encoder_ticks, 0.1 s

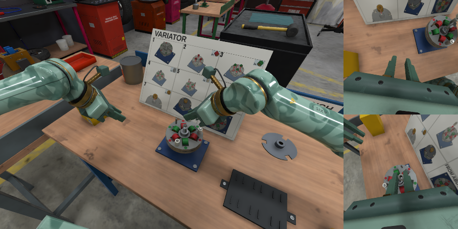R joints 73 27 -72 111 -136 75 -5, 459 38 175, 28 61 -75, 90 -43 -1, 15. L joints 48 74 -44 129 99 -81 -146, 420 269 158, 39 -32 -86, -64 -77 -1, 24. Torso joints 415. Base. Camera 120 18 519, 68 16 -72, 23 -97 0
2880,2353,1234,3307,502,2903,1989,15,2593,2891,1552,3521,3179,1126,382,24,415,0,0,2048

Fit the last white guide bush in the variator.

2891,2292,1225,3237,494,2895,1983,10,2593,2891,1552,3522,3179,1126,383,25,415,0,0,2048
